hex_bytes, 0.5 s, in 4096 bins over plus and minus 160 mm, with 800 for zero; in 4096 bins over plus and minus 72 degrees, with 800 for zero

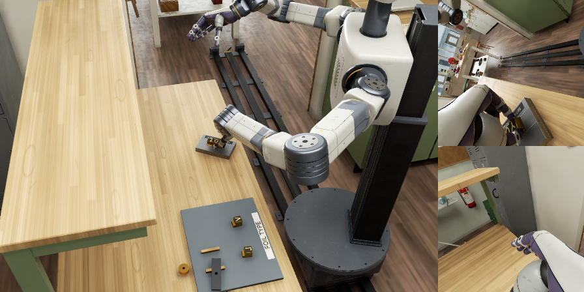R -54 738 1382, -43 64 -64, -80 6 60, 96, tips 15 -12 123, 21 106 124, 4 106 125, -13 107 122, -28 104 102. L 10 970 1115, -36 92 15, -37 1 -93, 7, tips 15 -32 124, 15 -61 125, 6 -45 63, -10 -42 56, -22 -41 51. Base. Camera 1004, 0 66 75, 100 0 0

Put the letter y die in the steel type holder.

8008008008008008000008008008008008008008008008008008008008008008007FB8017F4800800800DFF7E98FE8357E071F835800800800800800800800800800800800800
